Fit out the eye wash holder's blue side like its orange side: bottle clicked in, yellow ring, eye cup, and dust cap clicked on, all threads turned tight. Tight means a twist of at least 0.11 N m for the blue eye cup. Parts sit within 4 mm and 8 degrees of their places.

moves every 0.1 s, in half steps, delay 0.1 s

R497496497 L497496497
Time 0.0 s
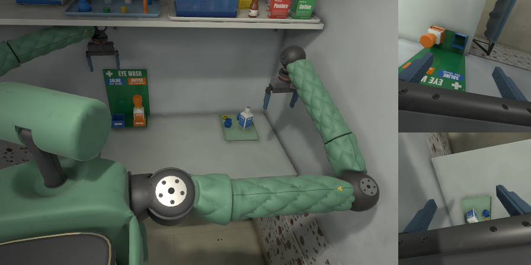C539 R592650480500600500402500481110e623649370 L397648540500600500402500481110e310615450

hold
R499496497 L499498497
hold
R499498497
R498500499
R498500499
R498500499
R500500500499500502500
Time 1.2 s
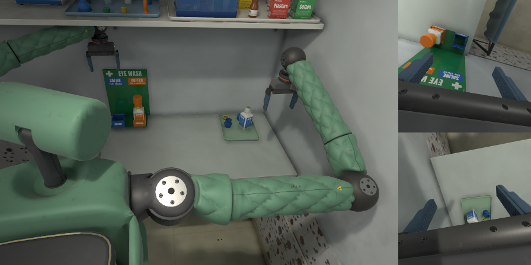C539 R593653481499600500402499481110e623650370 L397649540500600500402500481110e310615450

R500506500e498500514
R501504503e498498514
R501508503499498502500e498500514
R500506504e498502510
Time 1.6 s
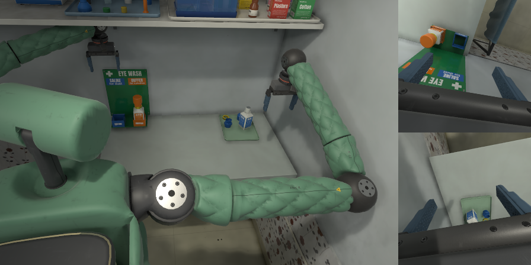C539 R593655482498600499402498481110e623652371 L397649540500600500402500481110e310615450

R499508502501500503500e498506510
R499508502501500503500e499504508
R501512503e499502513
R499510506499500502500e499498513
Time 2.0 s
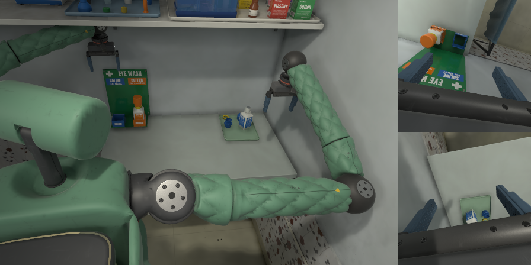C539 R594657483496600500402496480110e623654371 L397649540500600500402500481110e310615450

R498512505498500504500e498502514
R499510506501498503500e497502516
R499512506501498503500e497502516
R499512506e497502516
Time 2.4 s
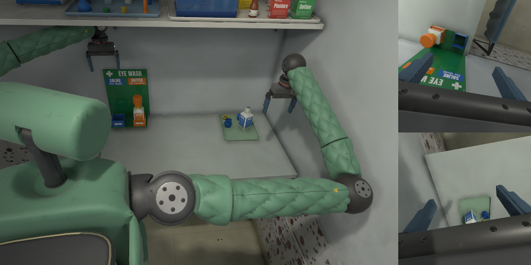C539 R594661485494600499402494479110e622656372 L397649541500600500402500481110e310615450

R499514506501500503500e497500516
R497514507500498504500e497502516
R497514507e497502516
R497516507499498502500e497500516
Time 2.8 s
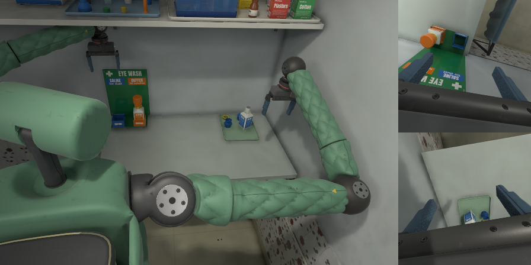C539 R594665488491600499403491479110e622658374 L397649540500600500402500481110e310615450

R496518509498498504500e498500514
R498516510e497502516
R498516510501500503500e497502516
R495516511501498503500e497500516
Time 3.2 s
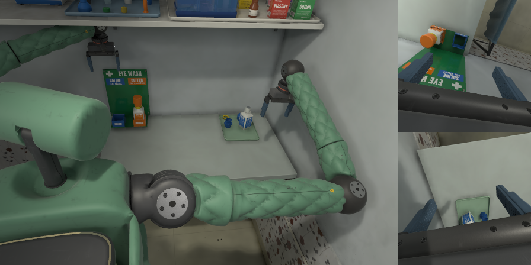C539 R594669490489599498403489478110e621661375 L397649540500600500402500481110e310615450

R493518510500498504500e497500516
R494516513e497500516
R494518513501498503500e496502518
R492518512501496503500e497496523
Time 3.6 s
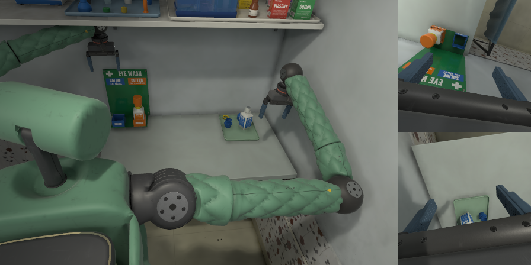C539 R593673493487599498404487477110e621663377 L397649540500600500402500481110e310615450

R492518512e497494523
R492518514499498502500e496496524
R491516516500498504500e496492524
R490518513500498504500e497492523
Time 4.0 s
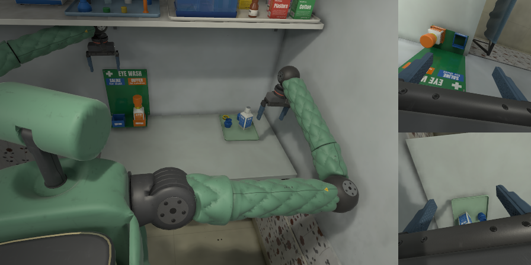C539 R592678497485599497405485474110e620666381 L397649540500600500402500481110e310615450

R490518513501496503500e497490523
R489518515501496503500e496492524
R489516515e497488523
R488518517501498503500e497488523
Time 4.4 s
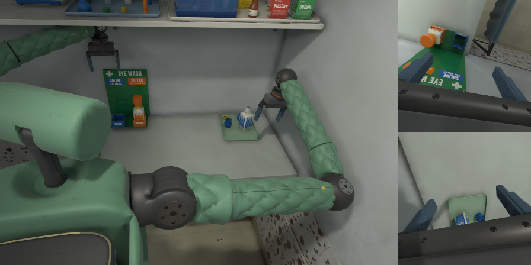C539 R590683501482598497406482472110e619668384 L397649540500600500402500481110e310615450

R486516516501496503500e497488523
R486516516499496502500e497486523
R487514514500496500500e497486523
R486514516502496501500e496486524
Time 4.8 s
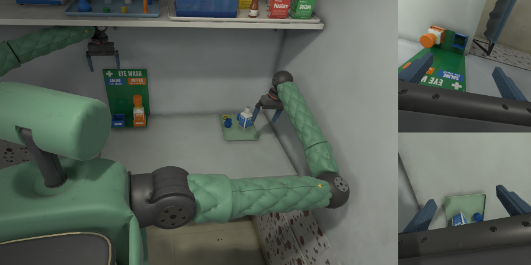C539 R588688506481598496407481470110e617670388 L397649540500600500402500481110e310614450

R486516516501496503500e496486524
R487514514499496502500e495488526
R487514514500496500500e494490528
R487512514502496501500e493496525
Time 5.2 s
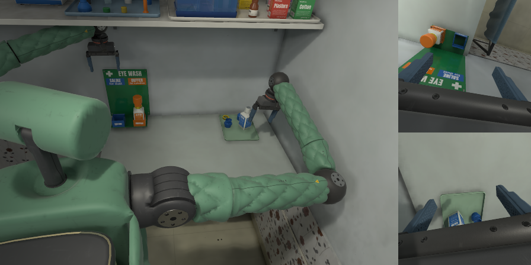C539 R585692510480598495408480467110e617668392 L397649540500600500402500481110e310615450

R487510514502496501500e491498529
R486510516502496501500e489506530
R486510516503496499500e488508532
R487510514e486518531
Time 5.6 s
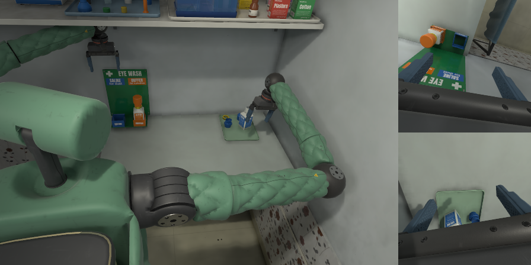C539 R582695515480598495409480464110e616665395 L397649540500600500402500481110e310614450

R489508515500496500500e485520535
R488508517500496500500e483520538
R488506517503496499500e484520537
R489506515503496499500e484524530
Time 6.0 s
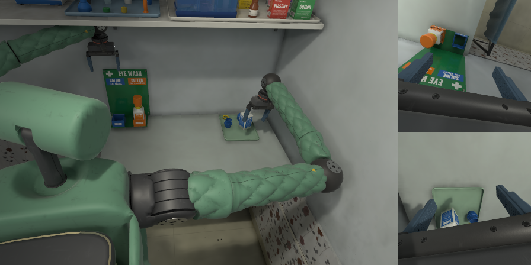C539 R580698519480598495410480462110e615664398 L397649540500600500402500481110e310614450

R489504515e484520530
R489504515501498498500e484512537
R491504516502496496500e484512537
R491502516e485512535
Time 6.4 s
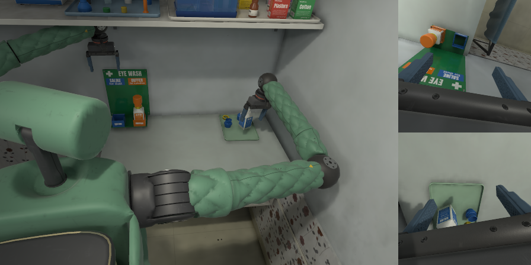C539 R578700523482598495411481459110e614663403 L397649540500600500402500481110e310615450

R492502514503496499500e485510535
R493500515503496499500e485512528
R493500515501496498500e484510530
R494500513502498496500e485504533
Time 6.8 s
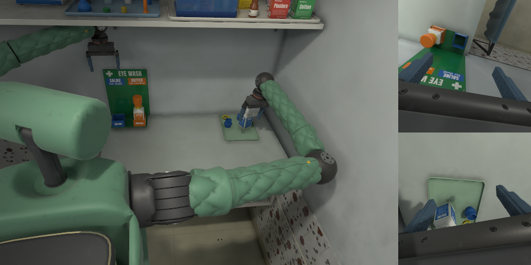C539 R577701528483598496412483456110e612662407 L397649540500600500402500481110e310614450

R494500513502498496500e486502531
R496498514502498496500e485502533
R497496512502496496500e485506528
R497496512e486504527
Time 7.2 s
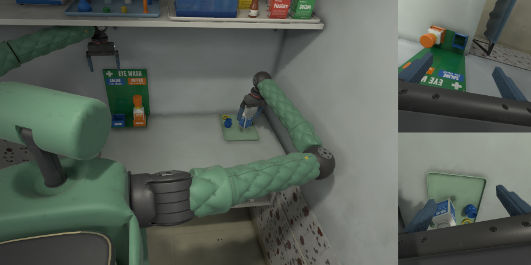C539 R576702531486599496412486455110e611660410 L397649540500600500402500481110e310614450

R500496511502498496500e487496529
R500496511502498496500e487496529
R500494511502498496500e487502525
R500494509502498496500e487502525
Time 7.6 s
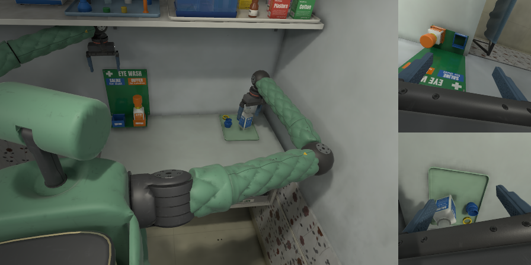C539 R576702534488599496413488453110e611657412 L397649540500600500402500481110e310615450

R503494508e488498523
R502494510502498496500e488496523
R502494510e488496523
R503494508502498496500e489494526
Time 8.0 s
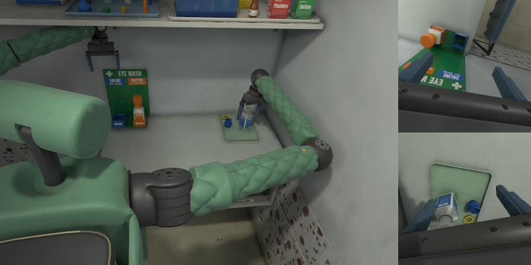C539 R577701536490599497413490452110e610655414 L397648540500600500402500481110e310614450

R504492506e489494526
R504490506502500496500e488500521
R504492506502498496500e488496523
R505494504502498496500e489496519
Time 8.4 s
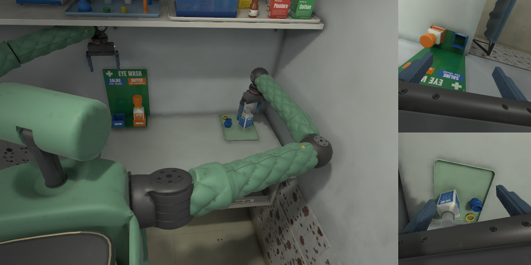C539 R578700539493600498413492451110e609653415 L397648541500600500402500481110e310614449

R505492504e489498519
R505492504501500498500e489498519
R504492506502500496500e488496521
R505492504e489498519
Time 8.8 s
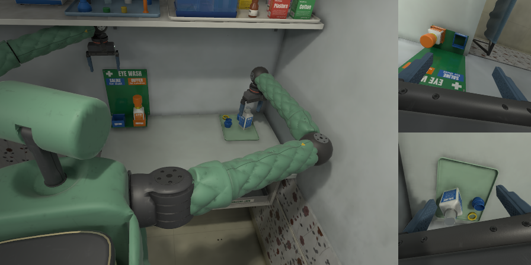C539 R579700540495600498414495450110e609650416 L397649540500600500402500481110e310614450

R505490502501498498500e489496519
R505492502502498496500e489494524
R504492502e489498519
R504492502501500498500e489502519
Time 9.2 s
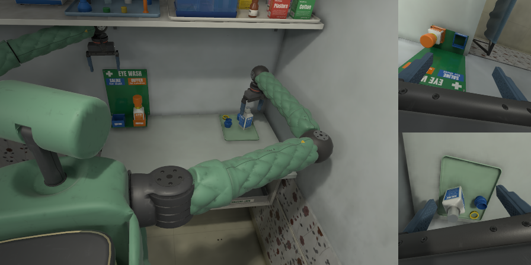C539 R581699542497600499414497449110e609648417 L397648540500600500402500481110e310614449

R504492502501500498500e489496519
R504494502e489498519
R503492499501500498500e491494520
R502492501
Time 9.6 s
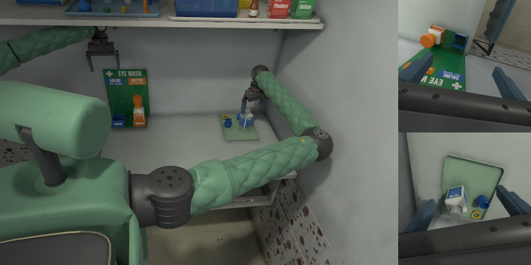C539 R582698542498600499414498449110e609646417 L397649540500600500402500481110e310614449

R502492501501500498500
R503494499
hold
R501494498501500498500
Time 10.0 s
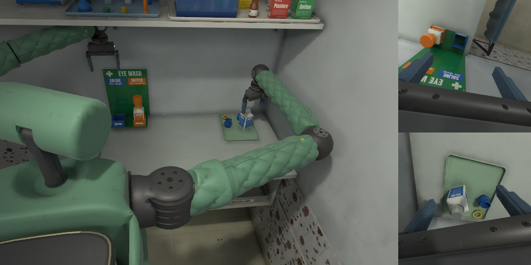C539 R583698543499600500414499449110e609646417 L397649540500600500402500481110e310615449

hold
R498494499
hold
hold
hold
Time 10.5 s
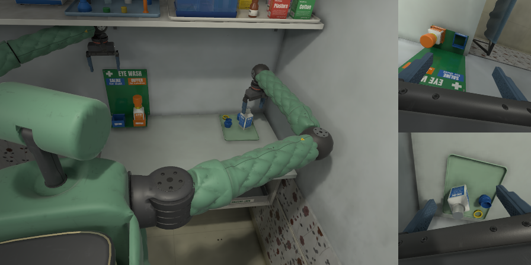C539 R583698543500600500414500449110e608646418 L397649540500600500402500481110e310615449

hold
hold
R498492495
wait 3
R498508504
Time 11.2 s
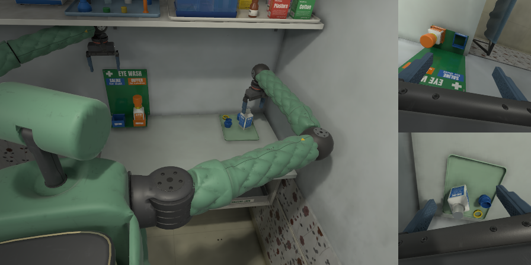C539 R583697543500600500414500449110e609646417 L397649540500600500402500481110e310615449

R496524514500500500487
R494538537e468506556
R494550558500500500476
R493554569
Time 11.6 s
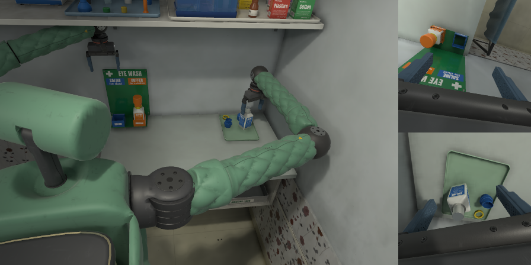C539 R583704549500600500414499449091e604647425 L397648540500600500402500481110e310614449

R494556563 L497498497
R496552540
R498552514
R500544500
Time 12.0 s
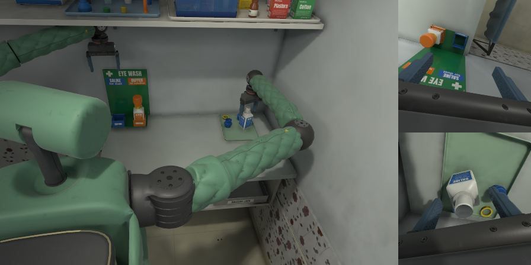C539 R582715560500600499414499449086e599650433 L397649541500600500402500481110e310614450

R500534496
R499518497
R498510499
hold
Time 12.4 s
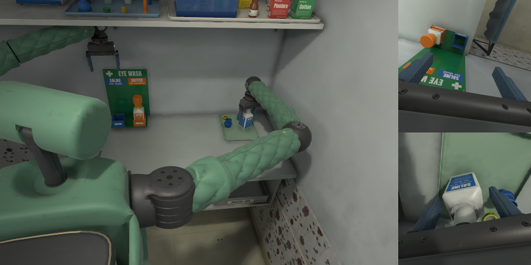C539 R582724561500600500414500449086e598653435 L397648540500600500402500481110e309614449

hold
R497494497501500498460
hold
hold
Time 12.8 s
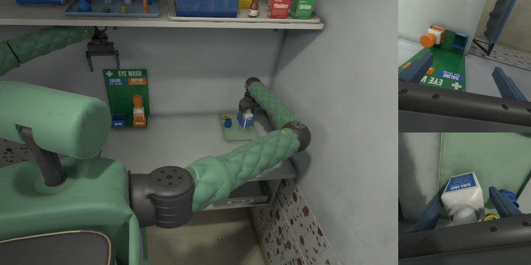C539 R582724561500600500414500449082e598653434 L397649540500600500402500481110e309614449

hold
hold
R499496497
hold
hold
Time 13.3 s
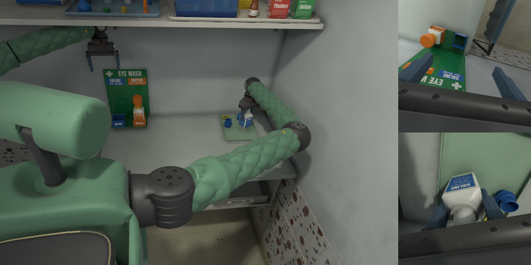C539 R582724561500600500414500449054e598653434 L397649540500600500402500481110e310614449

R499480497500500500490 L493500482
R499458497e487488520 L486504463
R497424497 L473506438
R497396497 L461508415
